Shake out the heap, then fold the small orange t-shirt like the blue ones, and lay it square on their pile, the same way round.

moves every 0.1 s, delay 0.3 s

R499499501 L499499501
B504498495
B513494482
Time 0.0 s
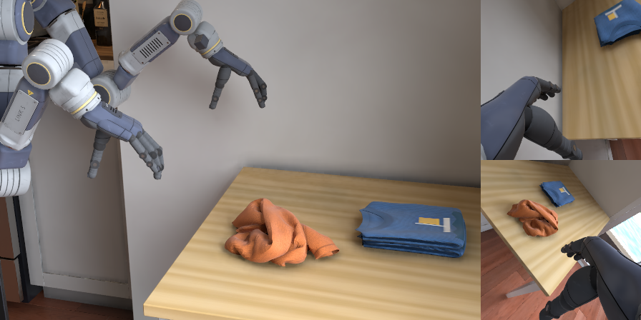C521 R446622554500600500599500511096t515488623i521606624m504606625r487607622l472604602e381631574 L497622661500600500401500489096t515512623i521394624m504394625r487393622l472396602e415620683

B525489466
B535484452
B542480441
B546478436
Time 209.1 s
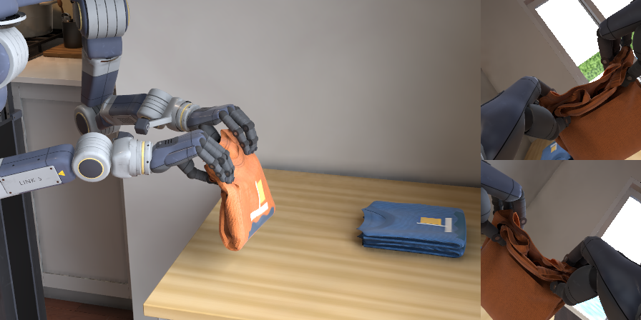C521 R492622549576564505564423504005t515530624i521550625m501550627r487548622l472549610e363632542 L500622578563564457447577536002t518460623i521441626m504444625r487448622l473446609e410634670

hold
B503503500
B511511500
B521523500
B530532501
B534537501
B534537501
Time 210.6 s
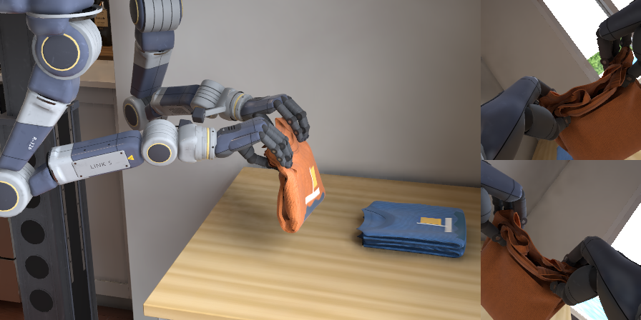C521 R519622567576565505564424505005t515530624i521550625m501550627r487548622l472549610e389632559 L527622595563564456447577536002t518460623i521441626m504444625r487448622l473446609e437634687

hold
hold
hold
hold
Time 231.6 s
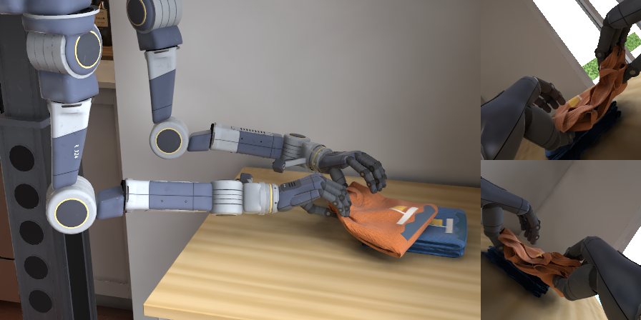C521 R549657583577564505564423504006t515540623i520562625m504561625r487557622l472558609e418640558 L567658607552562441459579546043t515482624i521425625m504424625r487424622l473422609e456639649

L498501501t500497500i500505500m500504500r500506500l500505500
L498501501t500496500i500505500m500504500r500506500l500505500
L498502501t500496500i500505500m500504500r500506500l500505500
L498502501t500496500i500506500m500504500r500506500l499505500
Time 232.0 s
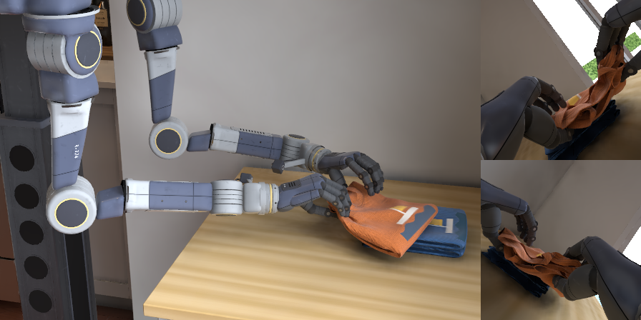C521 R549657583577564505564423504006t515540623i520562625m504561625r487557622l472558609e418640558 L567659607552562441459579546032t515477624i521432626m504430625r487432622l473429609e456639649

L498501502t500496500i500506500m500504500r500506500l500505500
L498501501t499496500i500506500m500504500r500506500l500505500
L498501501t499496500i500506500m500504500r500506500l500505500
Lt500495500i500506500m500504500r500506500l500505500
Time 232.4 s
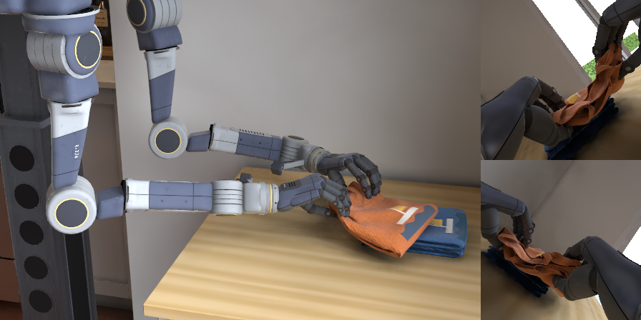C521 R549657583577564505564423504006t515540623i520562625m504561625r487557622l472558609e418640558 L566660608552562441459579546021t516473624i521438626m504435625r487440622l472435609e455639649

L498500501t500495500i500507499m500504500r500506499l500505500
Lt500495500i500507499m500504500r500506499l500505500
Lt500494499i500507498m500504500r500505500l500505500
Lt500493499i500507498m500504500l500505500
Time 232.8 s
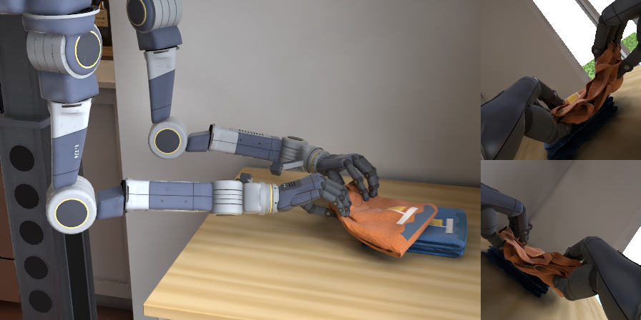C521 R549657583577564505564423504006t515540623i520562625m504561625r487557622l472558609e418640558 L566661608552562441459579546012t515469625i521445626m504440625r487447622l473442609e455639650

Lt500497499i499503499m500505500l500505500
Lm500505500
Lm500505500
Lm500506500
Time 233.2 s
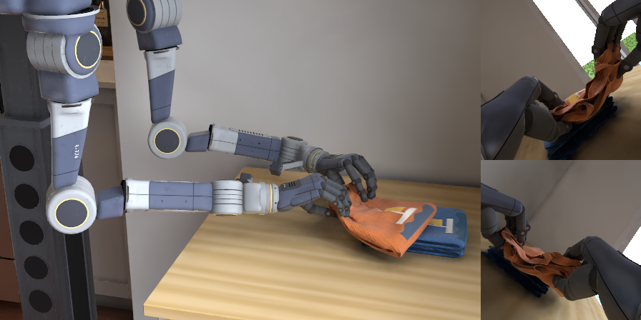C521 R549657583577564505564423504006t515540623i520562625m504561625r487557622l472558609e418640558 L566661608552562441459579546007t515468625i522447626m504444625r487452622l472448609e455639650

Lm500506499
Lt500489498i500507498m500502499
Lt502478493i499513495m500504496
R499498500 L500499500t503467487i498518492m501507495
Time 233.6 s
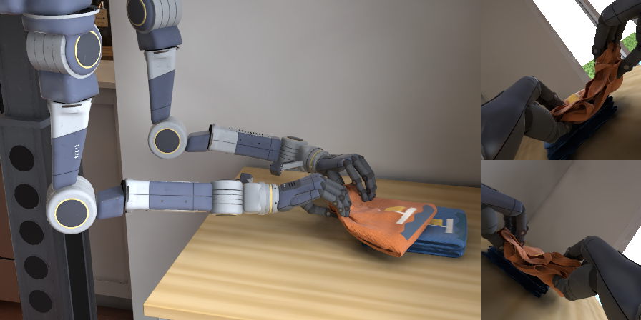C521 R549657583577564505564423504006t515540623i520562625m504561625r487557622l472558609e418640558 L566661608552562441459579546006t515469625i521447626m504449626r487453622l473451609e455639650

R501494499500499500500 L501494499500499500500t503466485i498520491m501509495
R504489498 L502488499501498500500
R506484496500499500500 L502482499501497500500i496519492
R507480497500498500500e505499520 L503479499500497500500t503468486i498520491
R507479497500498499500e505497535 L504480499500497500500m500510495
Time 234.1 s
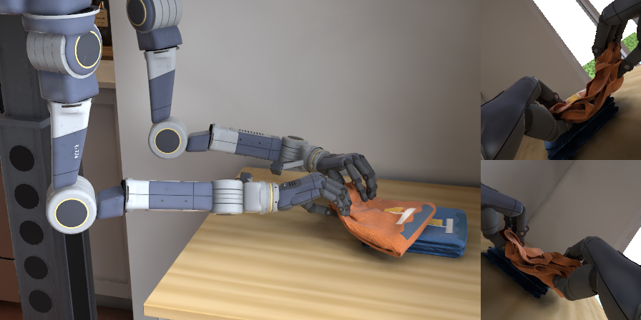C521 R549656583577564506564423504006t515540623i520562625m504561625r487557622l472558609e418640558 L566660608553562442458579545003t516466625i523448626m505448626r487453622l473451609e455639650

R505483499500498500500e505495540 L504481499
R506486496e508494535 L504481498500498500500
R509484494500500500500e514493532 L506479498500497500500t503467486
R511481494500498500500e519492530 L507478498500497500500
